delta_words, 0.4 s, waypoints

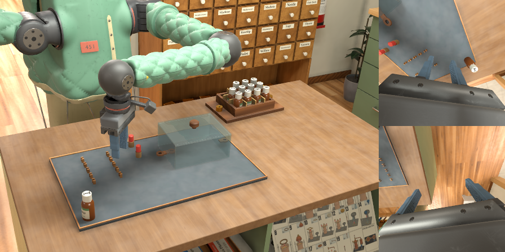R -577 578 1053, 0 100 0, -83 0 -56, 110. L -161 709 1103, 0 100 1, -30 1 -95, 40. Base. Camera 861, 2 50 87, 100 -4 0

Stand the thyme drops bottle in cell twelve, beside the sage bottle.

R right 0 L left 73 down 35 near 117 tipaway 0 B500500500
